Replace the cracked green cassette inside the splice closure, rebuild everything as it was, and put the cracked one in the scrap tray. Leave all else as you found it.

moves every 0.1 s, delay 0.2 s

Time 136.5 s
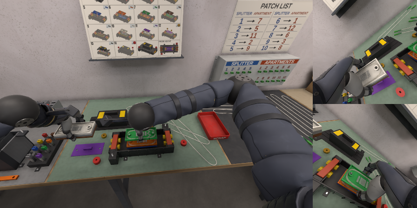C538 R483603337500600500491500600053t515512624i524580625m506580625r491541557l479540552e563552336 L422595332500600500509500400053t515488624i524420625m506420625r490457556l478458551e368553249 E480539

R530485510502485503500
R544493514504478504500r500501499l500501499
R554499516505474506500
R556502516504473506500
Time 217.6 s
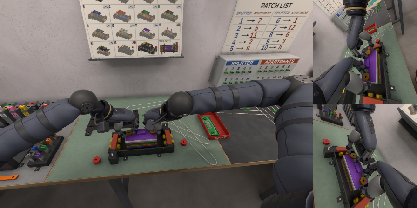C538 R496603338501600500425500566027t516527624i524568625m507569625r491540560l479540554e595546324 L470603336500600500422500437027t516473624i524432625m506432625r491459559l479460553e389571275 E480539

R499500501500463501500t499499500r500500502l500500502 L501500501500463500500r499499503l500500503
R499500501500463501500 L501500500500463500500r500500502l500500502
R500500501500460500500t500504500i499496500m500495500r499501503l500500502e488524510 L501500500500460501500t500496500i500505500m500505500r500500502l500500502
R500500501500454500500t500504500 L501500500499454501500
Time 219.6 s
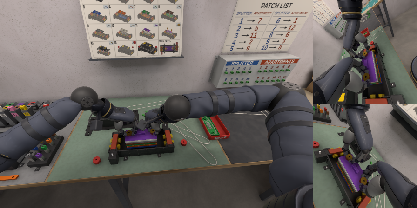C538 R495603338500600500453500588016t516532623i524563625m507564625r490540559l479539554e588553328 L470603336499600500405499469016t516468624i524437625m506438625r490460558l479460553e393573277 E480539

R501500500500538499500t500505498i500499499m500497499r500500501e459477510 L500500500500538500500t500494499i499505499m500503499e526488520
R501500500500518499500t500501500i500501500m500501500r500499501l500499501 L500500499500518501500t499500500i500499500m500499500l500500501
R502499500500506499500t501499500i500503500m501502500e494486500 L500500499500506501500t499502500i500499500m500497500r500500501l500501501
Rt501498500i500504500m500504500 L500500499t499503500i500497500m500496500
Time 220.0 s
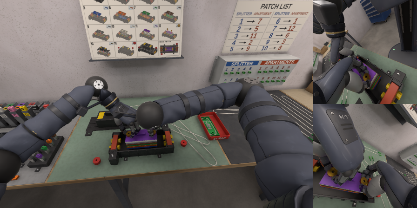C539 R495604338499600500521500598017t515531624i524562625m506564625r490541558l479540552e567550335 L470604336501600500407501538016t517469624i524437626m506439625r490459557l478459552e405570286 E480539

Ri500504500m500504500 Lt499504500i500496500m500495500
hold
Rt499499499 Lm501496500
R500500499500499500500 L501500500500499500500
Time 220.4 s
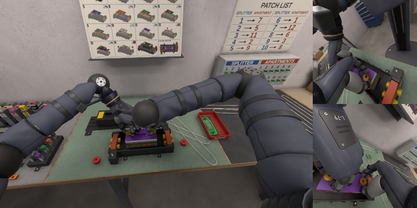C538 R495603338500600500527500596024t516528624i524566625m507567625r490540558l478539553e566545335 L470603336500600500410500543023t516472624i524433626m506435625r490459558l478460553e406569287 E480539

R500500500500484500500r500500501 L501501500500484500500m501496501
R500501500500463500500t500499501r500500503l500500503 L500501500500463501500
R501500499500451500500t500499501i500501500e551500484 L500501499500451501500
R502499499500448501500t500499501l501500503 L501501499501447500500m499496501
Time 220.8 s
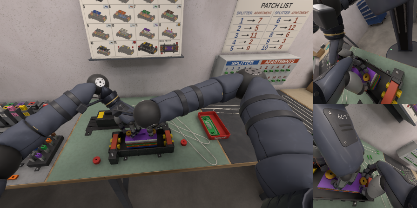C538 R495603338500600500509500600026t515527623i524568625m507569626r490539559l478539553e573546333 L470603336500600499404500527026t515474624i524431626m507434624r490459558l478460553e400571283 E480539

R502500500500449501500t500499501r500500502l501500503 L501501500501449500500
R501500501500452500500r500500502l501500502e538498479 L501500500500453499500r500501501l501500501
R500500501500456500500t500499500r500500502l500500502 L501500499500456499500m500501500e496514492
R499499501499459501500r500500502l500500502 L500499499500459500500r500500502l500500502e506523498
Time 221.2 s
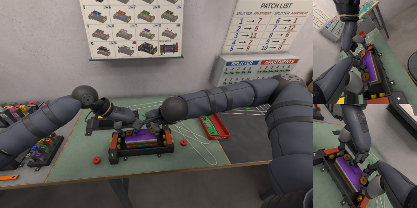C538 R496604338501600500445500584028t515526624i524569625m507569626r490540562l479539557e590547326 L470604336499600500408499460028t515474624i524432626m506430625r490459558l478460553e390571276 E480539

R500499501499462501500r500500502 L500499501500461500500t500501500r500500502l500501502
R500499501500463501500 L501500501500462500500l500501503
R500500501500462501500r500501501 L501500500500462500500r500500502l501501503
R500500501500462501500t500502500i500499500m500497500r500501501e492518507 L501500500500462500500t500498500i500504500m500503500r499500506l501500504e518497516
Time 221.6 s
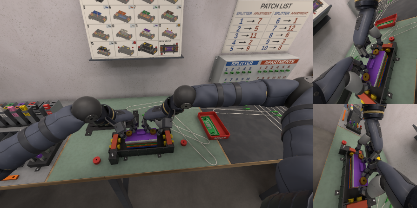C538 R496603338501600500406501535029t515525624i524569625m507569625r490539565l479539559e598546321 L470603336500600500449500414028t515474624i524432626m506431625r491459560l478460555e391576275 E480539

R500500501500457500500t500504500i500496500m500495500e485528512 L500500500500457501500t500495500i500507500m500505500
R500500500500452500500t500504500m500495500 L501500500500453501500m500505500l500500502e532492524
R500500500500465500500t500504500i500496500m500495500 L501499501500465500500t500496500i500502500m500505500r500500501e524488518
R500501499500485500500t500504500i500501500m500500499e490506505 L500500500500485500500t499500500i499503499m500501499e508488508
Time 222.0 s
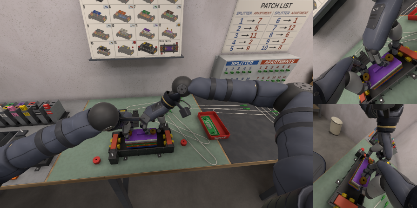C538 R496603339500600500403500477025t515526624i524568625m506566625r490540566l479539560e594553324 L470603336500600500507500400024t515473624i524435626m506433626r490460565l479461559e399575282 E480539

R501501498500512500500m500501499 L499500498500512501500t500494498i499505498m500503498r500500499l500500499
R501500499500536499500t500501500i499499500m500498499 L500500499499536501500t501488497i499508498m500505498r500500497l501500498
R501500499501545500500t500507498i499495499m500494499r500500498l500500498 L500499499499545500500t501484495i499509497m500507497l501500497
R500500499501543500500t501512496i499491498m499490497r500500497l501500497 L499499499500544499500r500500497
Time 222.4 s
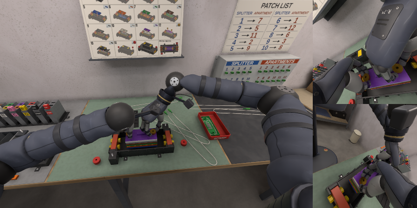C539 R496603339500600500411500455020t515531624i524567625m506565625r490540566l479539560e590556326 L470603336500600500529500404019t515471624i524438626m506436625r490460566l479461559e403571285 E480539

R500500499500541500500t501514496m499490497e512490492 L499499499500542499500i498510497m500507497r500500497l501500497
R500500499500540501500t502514496i499492498r500500497l501501497 L499499500500541499500t498486496m500507498r500500497
R500500499501539501500t502512496i499493498r500500497 L499499500500540499500t497486496i498511497r500500497l500499498
R500500499500540500500t501509497i499495499m500494498l500500498 L499499500500541499500r500499497l500500498
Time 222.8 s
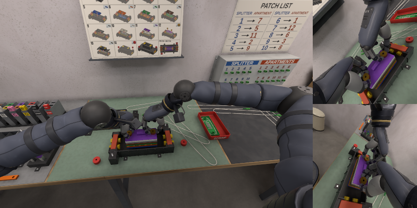C538 R496603339501600500402501518016t515532624i524565625m506563625r490540563l479539557e598552321 L470604336499600499466499406016t518468624i524438626m506437625r490460562l479461556e392571277 E480539

R499500499500543500500t501510497i499494499m500493498r500500497l500500498 L499500500500544499500
R499500500500546500500t502512496m500492497l500500498 L499500500500546499500t496486495r500499497l500499498
R499500500500549500500t502511497m500493497r500501497l500501498 L499500500500549499500
R499500500500552500500t502512496m500492497l500501498 L499500500500552499500
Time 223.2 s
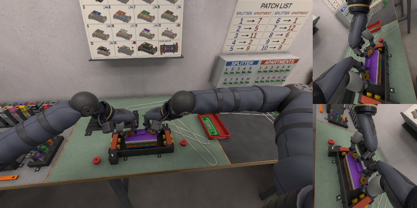C538 R496604338500600500430500571016t515532624i524565625m506563625r491540560l479540555e594552324 L470604336499600499418499443016t518468624i524438626m506437625r490460559l479461553e389571275 E480539

R499500500500553500500t502514496i498493498r499501498 L500499501500554499500t495486495r500499499l500499499
R499500500500548500500t502510497i499496499m500494498e449480515 L500499500500549499500t496490497i499508497m500504498e534491525
R500500500500530499500t501503499i500499499m500499499r500500501l500500501e468472508 L500500500500531499500t498497499i500503499m500501499
R500499500500513499500t501500500i501502500m500501500 L500500500500513500500t499501500i500499500m500498500r500501500l500501501
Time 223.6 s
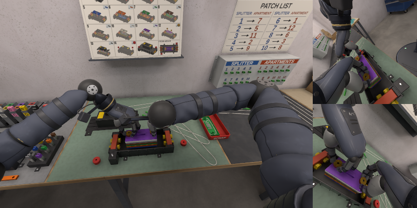C538 R495604338499600500508500600016t514531624i524563625m506562625r490541557l479541552e569550334 L470603336500600500403500524016t519469624i524438626m506438625r490459557l478459552e403570285 E480539

Rt501499500i500504500m500503500e495493500 Lt499502500i500498500m500497500
Rt502497500i500504501m500503500 Lt499503500i499497500m500496500
Rt502497500i500504500m500504500 Lt499504500i500495500m500495501r500500501
R500500501t501497500 L500500500t497505500i500495500m501494501r500500504l501501502
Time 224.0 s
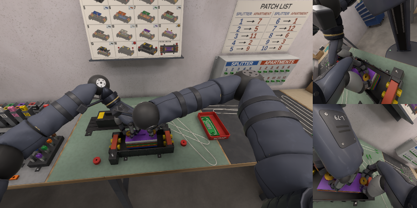C538 R495603338499600501527499596020t513530624i524565625m506564626r490541558l478541553e566546335 L470603336501600500410501543019t519470624i525436626m506437625r490459557l478460552e406569287 E480539

Rr500499501l500499501 Lt497503500m501494501r500501504l501501505
Rm500501500r500500503l500500502 Li499499499m501494500r500500506
Rt500499500r500500504l500500503
Ri499500500r500500503l500500503 Lt499500500m500494501r500499503l500500503
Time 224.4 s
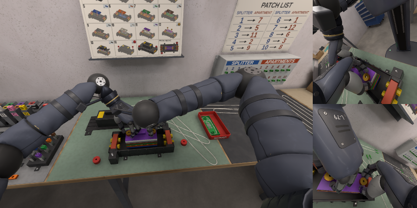C538 R495603338500600501527499596027t515526624i524569625m506568626r490541559l478541553e566545335 L470603336500600499410501543028t517475624i524431626m506433625r490460560l479461554e406569287 E480539

Rl500500503 Lr500500502l500500502
Rr500500502 Lm500495502r500500502
hold
Rr500500502l500500501 Lm500495502
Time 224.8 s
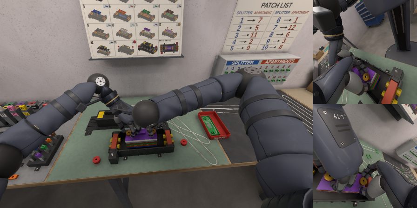C538 R495603338500600501527500596028t515526624i524569625m506569626r491540562l478540557e566545335 L470603336501600499410501543029t515475624i523431625m506431624r490459565l479461559e406569287 E480539

Rr500500502l501499502
Lm500495502
hold
R500499500 L501500500
R501487500e500485498 L501489500
R503473500500498500500t500496500i500503500m500503499e505468494 L501475501500498501500t500503500i500497500m500492501
R515472500500487500500t500493501i500506501m500507500e530470487 L495472507501487501500t500512500i500489500m500488499
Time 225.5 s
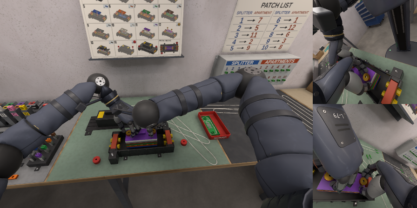C538 R495602338500600500527500596028t515526624i523569625m506569626r491541566l479539560e566543335 L470602336501600499410501543030t515475624i523431625m507429626r490459566l479461559e406568287 E480539

R530480500500473500500i500506500 L488479515501474500500t500520500i500481500m500484499
R540490501499464500500t500496500 L483489521500466500500t500523500i500478500m500482499
R544497502500460500500 L482498524500462500500i500484500e478495487
R543500502500461500500 L482501523500463500500t500509500
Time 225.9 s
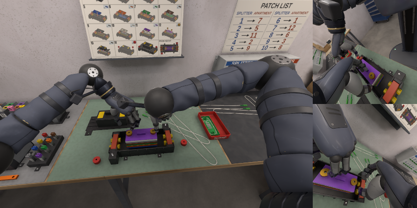C538 R502593339500600500506500600039t515520625i523574626m506574625r491541566l479539560e580536330 L468593340500600500403500524052t515485624i523421625m507417626r490459566l479461559e403564287 E480539

R540501501500464499500 L483501521500465500500
R537501501500465500500 L483501520501466500500
R536501502500466500500 L483501520501467500500
R536500502500468500500 L483501521500467500500
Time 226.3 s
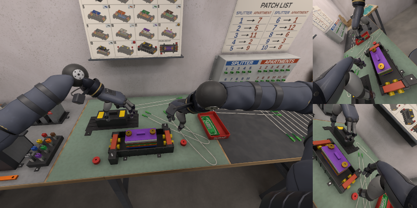C538 R522592339500600500445501584042t515519624i523576625m506575626r491541566l479539560e618548301 L459593351500600499407500463082t515502624i523405625m507405625r490459566l479461559e393562280 E480539

R530500502501473500500 L483501522500464500500
R522500502501479500500 L481502523500461500500e497488499
R511500500500488500500 L480502524500460500500
R503500500 L481502525501460500500
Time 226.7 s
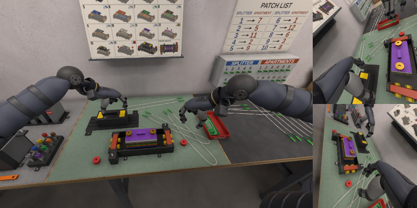C538 R535592340500600500417500556042t515519624i523576625m506575626r491541566l479539560e625553288 L452593359500600499433499426082t515502624i523405625m507405625r490459566l479461559e391561279 E480539

L482504524501461500500
L483507522500464500500
L489516514500476501500
L496522506500489501500
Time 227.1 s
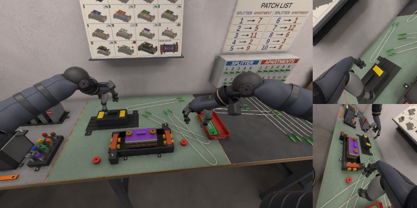C538 R538592340499600500412499547042t515519624i523576625m506575626r491541566l479539560e626553286 L444594370501600500487500401082t515502625i523405625m507405625r490459566l479461559e393557281 E480539

L499517501
L500506499
hold
hold
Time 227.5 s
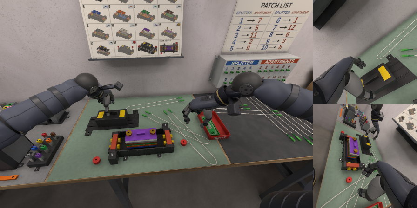C538 R538592340500600500412500547042t515519624i523576625m506575626r491541566l479539560e626553286 L441601374500600500510500400082t515502625i523405625m507405625r490459566l479461559e397559283 E480539

hold
hold
L500510500
L500520500t500496500i500505500m500504500e500508499
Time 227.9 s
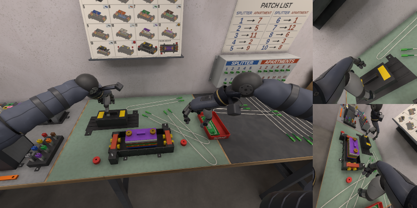C538 R538592340500600500412500547042t515519624i523576625m506575626r491541566l479539560e626553286 L441601374500600500510500400082t515502625i523405625m507405625r490459566l479461559e397559283 E480539

L500525500t500489500i500512500m500512500e501509500
L500523500t500489500e501508500
L500519500i500504500m500504499e500509498
L500515499t500491500i500503500m500502499r500500498l500500498
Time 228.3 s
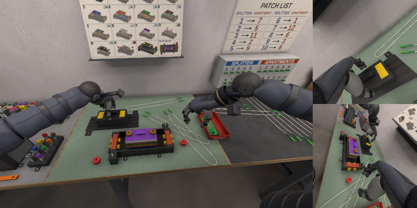C538 R538593340500600500412500547042t515519624i523576625m506575626r491541566l479539560e626553286 L441610374500600500510500400068t515495625i523413625m507412625r490459566l479461559e397562283 E480539

L500511499t501489500i500504500r500500497
Lt501487500i500507500m500506500l501499498
R500500500 Lt501486500i500508500m500507500r499500497l501499498
Lt501485500i499509500m499508500
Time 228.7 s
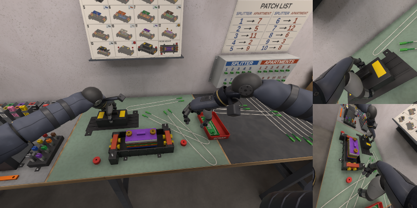C538 R538593340500600500412500547042t515519624i523576625m506575626r491541566l479539560e626553286 L441614374500600500510500400068t515495624i524412625m507412624r491459564l478461557e397565283 E480539

Lt501484500r500499498
Lt502482499i499510500m499508499l500500499
L499501500
L499488500t502480499i500511500m500510499r500500499l500500499
L499472500t502479499
L500456500t501478498i499512500r499500499
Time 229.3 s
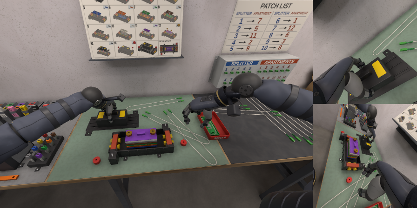C538 R538593340500600500412500547042t515519624i523576625m506575626r491541566l479539560e626553286 L441614374500600500509500400067t515494624i523413625m506412625r490459561l479460555e397565283 E480539

L501449499t501476498i499513500m500511499l500499499
L503447497e501472503
L507450494t501474497i499514499m500512498r500499499e503472503
L520461483e503478502
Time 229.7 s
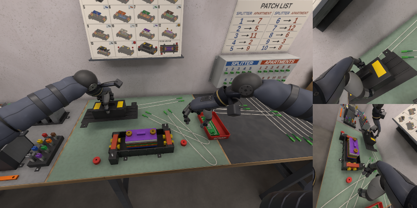C538 R538593340500600500412500547042t515519624i523576625m506575626r491541566l479539560e626553286 L441595374500600500510500400067t515494624i524413625m506413625r490459560l478459554e397558283 E480539

L534475471t501472497i499515499m500513498r500499499l501500499e501484500
L543488463t502470496m500514498r500500499
L547495460
L548500459t502468496i499516499m499515498r500500499l500500499
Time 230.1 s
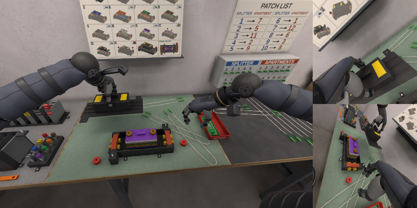C539 R538593340500600500412500547042t515519624i523576625m506575626r491541566l479539560e626554286 L452581365500600500510500400067t515494624i524413625m507413625r490458559l478459553e397549283 E480539

L548500460t502467496i499517499r500499499e516494509
L546500461t502466495i499518499m499516498e519492510
L542501464499501500500t502464494m500516497r500499499l500500499
L529508475
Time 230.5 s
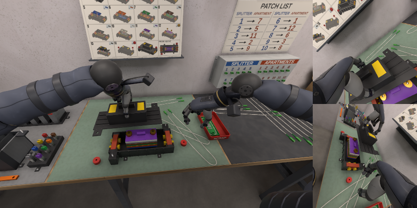C538 R538593340500600500412500547042t515519624i523576625m506575626r491541566l479539560e626553286 L473581347500600500510500400066t515494625i524413625m506413625r490458558l478459552e402546286 E480539

L514515487t502462493i498519498m500518496r500500499l500499499
L504511496
L500504499
hold
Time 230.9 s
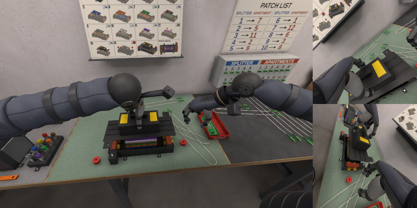C538 R538593340500600500412500547042t515519624i523576625m506575626r491541566l479539560e626553286 L483585338500600500509500400066t515494624i523413625m507413625r490457557l478458551e408547290 E480539

hold
Lt502463494m499517497r500499499
L500499500
Lt502464494
hold
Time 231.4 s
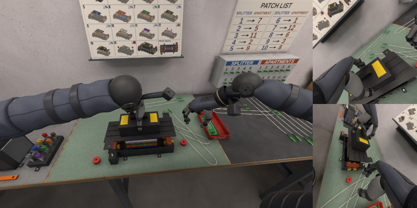C538 R538593340500600500412500547042t515519624i523576625m506575626r491541566l479539560e626553286 L483585337500600500509500400066t515494625i523413625m506413625r490457556l478458551e408547290 E480539

hold
L500508500
L500517500501501500500
L500522500
L500523500
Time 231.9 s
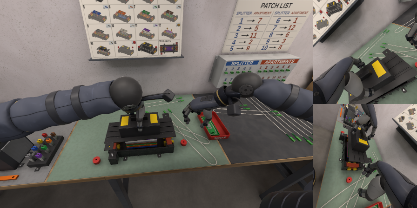C538 R538593340500600500412500547042t515519624i523576625m506575626r491541566l479539560e626553286 L483589338500600500508500400066t515494625i523413625m506413625r490456556l478458551e408549290 E480539

L500520500
L500515500
L500511499e500503500
L500509499
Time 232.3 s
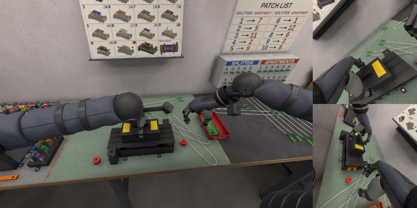C538 R538593340500600500412500547042t515519624i523576625m506575626r491541566l479539560e626553286 L483597338500600500508500400066t515494625i523413625m506413625r490456556l478458551e407554290 E480539

L499508500
L499507500
L500505500
hold
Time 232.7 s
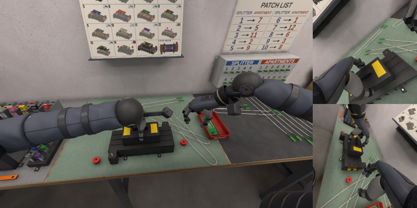C538 R538592340500600500412500547042t515519624i523576625m506575626r491541566l479539560e626553286 L483601338500600500508500400066t515494625i523413625m506413625r490456556l478458551e407556289 E480539

hold
R496507499 Lt501473497i500514499m500512498
R491516498 Lt500491500i500505500m500504500
R488530498 Lt500501500i500499500m500499500
